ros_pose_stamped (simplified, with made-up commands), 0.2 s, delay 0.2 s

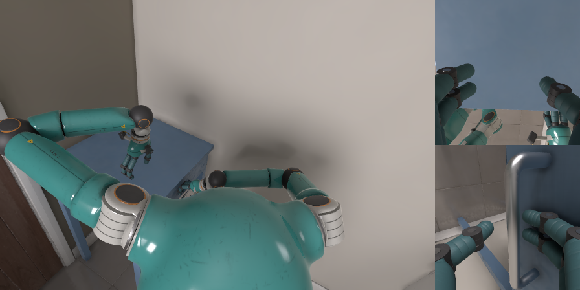R 452 80 696, 30 48 -83, 43 70 56, 31, tips 0 -24 146, 12 24 147, -12 24 147. L 401 272 911, 6 10 -99, 85 -53 0, 72, tips 0 45 145, 12 -44 147, -12 -43 147. Base. Camera -222 123 1530, 78 -16 -60, -8 -98 16
right_pose: {position: {x: 0.4517, y: 0.0804, z: 0.6964}, orientation: {x: 0.259, y: 0.920, z: 0.284, w: 0.082}}
right_gripper: {position: 0.0314}
right_thumb: {thumb_x: 0.0000, thumb_y: -0.0242, thumb_z: 0.1455}
right_index: {index_x: 0.0115, index_y: 0.0242, index_z: 0.1469}
right_middle: {middle_x: -0.0115, middle_y: 0.0242, middle_z: 0.1469}
left_pose: {position: {x: 0.4012, y: 0.2717, z: 0.9114}, orientation: {x: -0.874, y: -0.481, z: -0.052, w: 0.029}}
left_gripper: {position: 0.0716}
left_thumb: {thumb_x: 0.0000, thumb_y: 0.0451, thumb_z: 0.1453}
left_index: {index_x: 0.0115, index_y: -0.0439, index_z: 0.1466}
left_middle: {middle_x: -0.0115, middle_y: -0.0434, middle_z: 0.1467}
base: {forward: 0.0000, left: 0.0000, turn_left: 0.000}

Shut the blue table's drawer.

right_pose: {position: {x: 0.4572, y: 0.0892, z: 0.7025}, orientation: {x: 0.257, y: 0.919, z: 0.286, w: 0.083}}
right_gripper: {position: 0.0453}
right_thumb: {thumb_x: 0.0000, thumb_y: -0.0240, thumb_z: 0.1455}
right_index: {index_x: 0.0115, index_y: 0.0382, index_z: 0.1484}
right_middle: {middle_x: -0.0115, middle_y: 0.0391, middle_z: 0.1482}
left_pose: {position: {x: 0.4027, y: 0.2741, z: 0.9104}, orientation: {x: -0.874, y: -0.482, z: -0.052, w: 0.030}}
left_gripper: {position: 0.0721}
left_thumb: {thumb_x: 0.0000, thumb_y: 0.0449, thumb_z: 0.1452}
left_index: {index_x: 0.0115, index_y: -0.0437, index_z: 0.1463}
left_middle: {middle_x: -0.0115, middle_y: -0.0436, middle_z: 0.1464}
base: {forward: 0.0000, left: 0.0001, turn_left: 0.000}
